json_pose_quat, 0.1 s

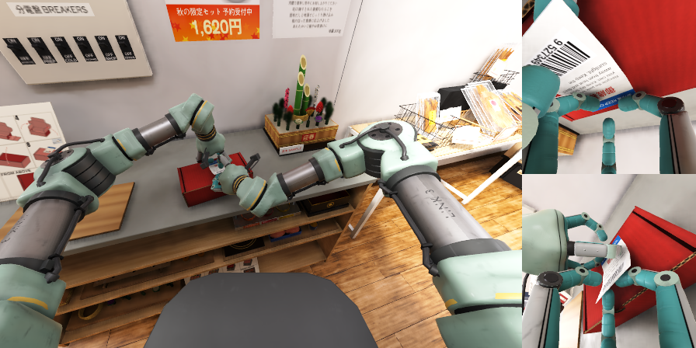R 573 132 91, 78 53 -34, -28 -20 -94, 20, tips 0 -19 133, 16 8 131, -15 7 131. L 657 162 76, 37 -2 -93, -41 89 -19, 30, tips 0 23 132, 20 -11 133, -20 -12 133. Base. Head 0 42. Camera 109 1 497, 74 0 -67, 0 -100 0
{"right": {"position": [0.573, 0.132, 0.091], "rotation": [0.507, -0.726, 0.380, -0.269], "gripper": 0.020, "thumb": [0.000, -0.019, 0.133], "index": [0.016, 0.008, 0.131], "middle": [-0.015, 0.007, 0.131]}, "left": {"position": [0.657, 0.162, 0.076], "rotation": [0.183, -0.225, 0.955, -0.054], "gripper": 0.030, "thumb": [0.000, 0.023, 0.132], "index": [0.020, -0.011, 0.133], "middle": [-0.020, -0.012, 0.133]}, "base": [0.000, 0.000, 0.000], "head": [-0.001, 0.731]}

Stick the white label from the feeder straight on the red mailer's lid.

{"right": {"position": [0.573, 0.131, 0.088], "rotation": [0.507, -0.726, 0.381, -0.267], "gripper": 0.031, "thumb": [0.000, -0.020, 0.133], "index": [0.023, 0.014, 0.132], "middle": [-0.019, 0.011, 0.133]}, "left": {"position": [0.658, 0.162, 0.074], "rotation": [0.183, -0.225, 0.956, -0.053], "gripper": 0.032, "thumb": [0.000, 0.025, 0.134], "index": [0.021, -0.011, 0.134]}, "base": [0.000, 0.000, -0.001]}
